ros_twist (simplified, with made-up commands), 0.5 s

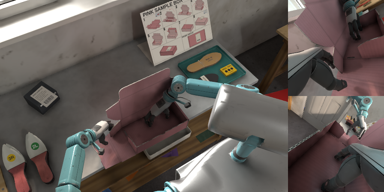R 482 -41 797, -6 2 -100, 10 99 2, 81, tips 16 -1 125, 21 94 127, 5 95 125. L 522 205 815, -4 -24 -97, -64 75 -16, 51, tips 15 -14 125, 21 -81 125, 4 -79 125. Base. Camera -29 344 1931, 49 -29 -82, -51 -86 0

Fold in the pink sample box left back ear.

right_twist: {linear: {x: 0.000, y: 0.000, z: 0.000}, angular: {x: 0.00, y: 0.00, z: 0.00}}
right_gripper: {position: 0.066}
right_thumb: {thumb_x: 0.001, thumb_y: 0.001, thumb_z: 0.000}
right_index: {index_x: 0.000, index_y: -0.001, index_z: 0.000}
right_middle: {middle_x: -0.001, middle_y: 0.003, middle_z: 0.001}
left_twist: {linear: {x: -0.068, y: -0.116, z: 0.000}, angular: {x: 0.38, y: -0.37, z: -0.33}}
left_gripper: {position: 0.050}
left_thumb: {thumb_x: 0.000, thumb_y: 0.000, thumb_z: 0.000}
left_index: {index_x: 0.000, index_y: 0.000, index_z: 0.000}
left_middle: {middle_x: 0.000, middle_y: 0.000, middle_z: 0.000}
cmd_vel: {linear: {x: 0.000, y: 0.000}, angular: {z: 0.000}}
